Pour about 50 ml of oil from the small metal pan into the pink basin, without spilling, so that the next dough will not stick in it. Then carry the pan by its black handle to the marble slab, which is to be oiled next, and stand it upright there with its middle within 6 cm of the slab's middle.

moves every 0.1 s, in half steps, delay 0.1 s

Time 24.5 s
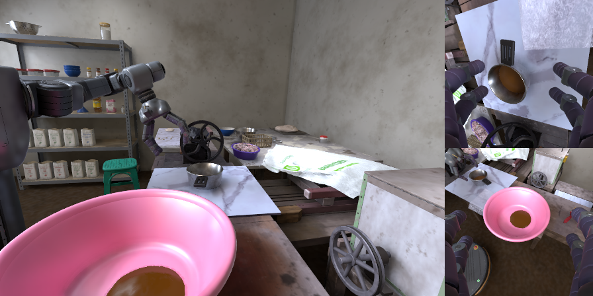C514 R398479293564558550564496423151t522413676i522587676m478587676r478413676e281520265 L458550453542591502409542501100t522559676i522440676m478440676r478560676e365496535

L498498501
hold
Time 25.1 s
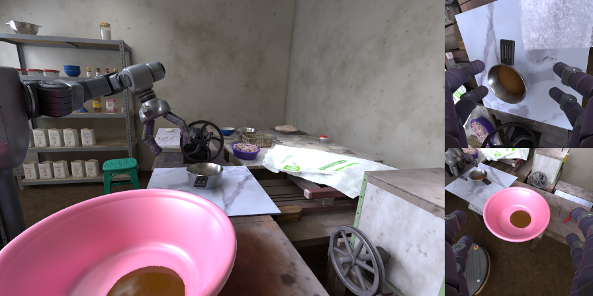C514 R398479293564558550564496423151t522413676i522587676m478587676r478413676e281520265 L458550453542591502409542502100t522559676i522440676m478440676r478560676e365496535

hold
hold
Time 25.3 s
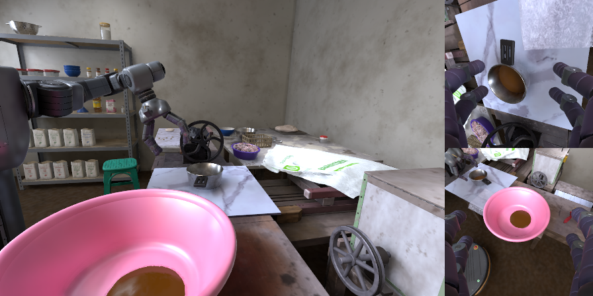C514 R398479293564558550564496423151t522413676i522587676m478587676r478413676e281520265 L458550453542591502409542502100t522559676i522440676m478440676r478560676e365496535

hold
hold
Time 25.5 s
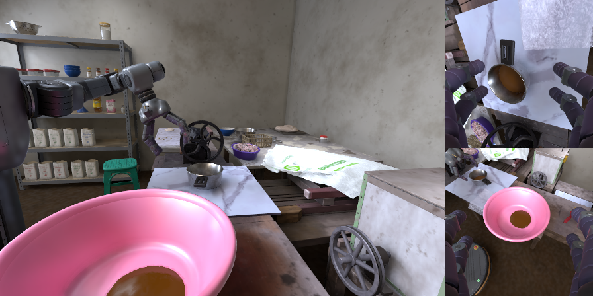C514 R398479293564558550564496423151t522413676i522587676m478587676r478413676e281520265 L458550453542591502409542501100t522559676i522440676m478440676r478560676e365496535

hold
hold
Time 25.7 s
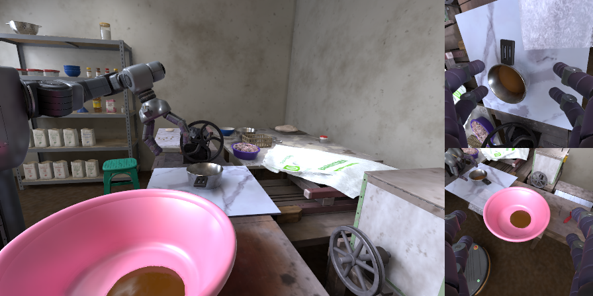C514 R398479293564558550564496423151t522413676i522587676m478587676r478413676e281520265 L458550453542591502409542502100t522559676i522440676m478440676r478560676e365496535

hold
hold
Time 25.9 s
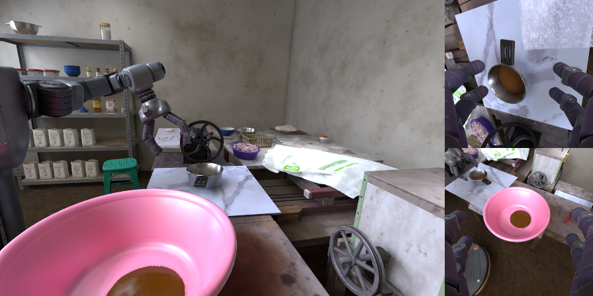C514 R398479293564558550564496423151t522413676i522587676m478587676r478413676e281520265 L458550453542591502409542502100t522559676i522440676m478440676r478560676e365496535

hold
hold
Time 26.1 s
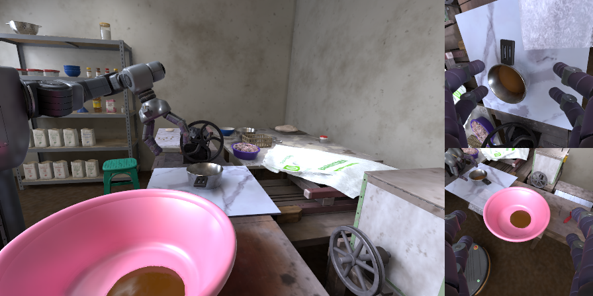C514 R398479293564558550564496423151t522413676i522587676m478587676r478413676e281520265 L458550453542591502409542502100t522559676i522440676m478440676r478560676e365496535

done
